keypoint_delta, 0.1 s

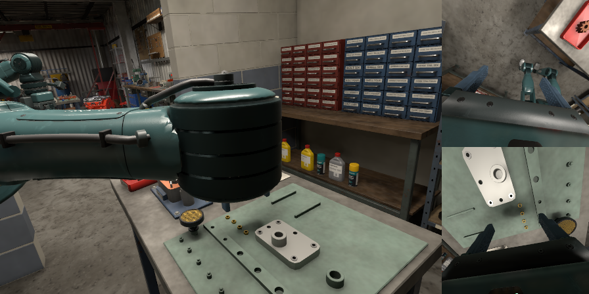R 26 296 499, -1 100 1, -89 -1 -46, 94. L -586 162 814, 0 100 0, 82 0 -58, 110. Base. Camera 376, -3 33 94, 99 10 0

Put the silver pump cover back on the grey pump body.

R539510463497499504502499494 L500500500
